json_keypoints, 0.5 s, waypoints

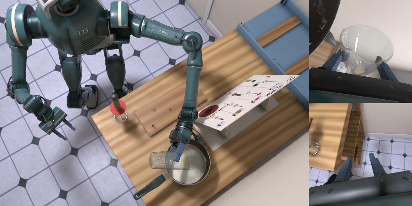R 493 -39 90, 39 48 -78, 77 -64 -1, 45. L 642 410 187, 92 -40 6, 6 27 96, 82. Base. Camera 806 316 1331, -33 3 -94, 4 100 1
{"right": {"points": [445.6, -97.2, 183.9, 468.0, -18.3, 90.5, 517.7, -59.9, 89.8]}, "left": {"points": [532.1, 457.8, 179.9, 645.1, 424.0, 235.5, 639.2, 396.5, 137.6]}, "base": [0.0, 0.0, 0.000]}

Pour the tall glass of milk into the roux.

{"right": {"points": [445.4, -97.4, 184.1, 467.8, -18.4, 90.7, 517.5, -60.0, 90.0]}, "left": {"points": [533.0, 439.3, 178.8, 645.9, 388.0, 214.0, 639.5, 395.9, 120.6]}, "base": [-0.2, 0.0, 0.000]}
